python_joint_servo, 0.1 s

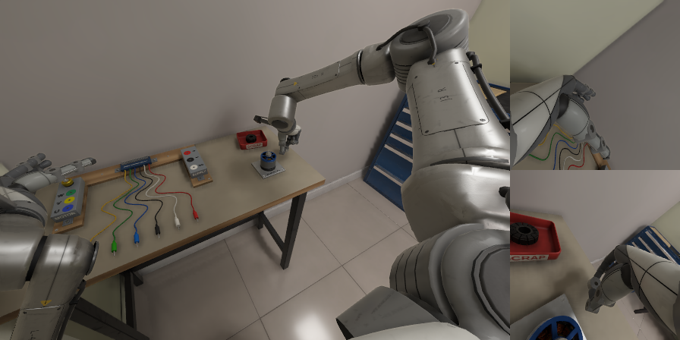R joints 99 69 -118 86 -108 63 -77, 665 -449 33, 0 0 -100, 53 -85 0, 10, tips 17 32 121, 18 69 123, 7 47 71, -11 44 63. L joints 25 22 -26 138 -17 -84 132, 616 171 238, 81 -58 -9, -57 -81 15, 104, tips 9 10 133, 25 -112 135, 7 -113 135, -11 -113 131. Torso joints 624. Base. Head -27 41. Camera 131 -40 510, 67 -34 -66, -45 -89 0
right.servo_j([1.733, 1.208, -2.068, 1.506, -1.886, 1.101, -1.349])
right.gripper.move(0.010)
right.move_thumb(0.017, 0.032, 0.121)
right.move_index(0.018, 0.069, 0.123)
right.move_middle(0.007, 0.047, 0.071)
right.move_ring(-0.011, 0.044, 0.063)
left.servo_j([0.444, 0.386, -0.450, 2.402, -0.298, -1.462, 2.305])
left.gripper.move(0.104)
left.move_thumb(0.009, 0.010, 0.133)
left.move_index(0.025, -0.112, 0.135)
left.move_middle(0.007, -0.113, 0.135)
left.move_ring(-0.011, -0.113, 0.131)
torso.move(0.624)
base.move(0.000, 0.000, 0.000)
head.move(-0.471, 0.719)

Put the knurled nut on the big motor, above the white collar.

right.servo_j([1.786, 1.246, -2.075, 1.560, -1.887, 1.072, -1.437])
right.gripper.move(0.000)
right.move_thumb(0.017, 0.043, 0.118)
right.move_index(0.020, 0.059, 0.119)
right.move_middle(0.007, 0.047, 0.069)
right.move_ring(-0.011, 0.045, 0.062)
left.servo_j([0.445, 0.386, -0.450, 2.402, -0.297, -1.463, 2.305])
